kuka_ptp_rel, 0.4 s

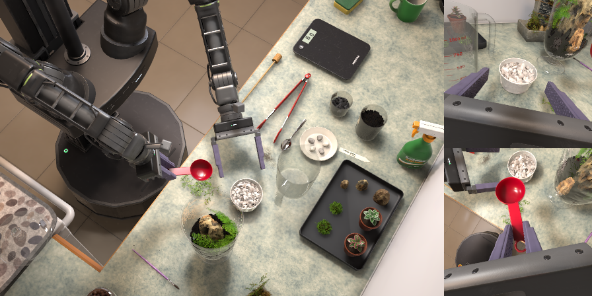R joints -17 7 -17 95 -3 62 135, 540 -216 1094, 27 25 -93, 68 -73 0, 21. L joints -6 39 7 105 130 21 11, 672 -63 980, 66 -63 -40, -70 -72 -1, 110. Torso joints 537. Camera 959 -575 2375, -24 35 -91, 83 56 -1

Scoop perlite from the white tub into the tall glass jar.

R: PTP_REL {A1 0.02, A2 0.05, A3 -0.01, A4 0.01, A5 0.02, A6 -0.06, A7 -0.02}
R: GRIP(0.0)
L: PTP_REL {A1 -0.42, A2 1.00, A3 -0.19, A4 -0.99, A5 0.38, A6 -0.06, A7 -0.23}
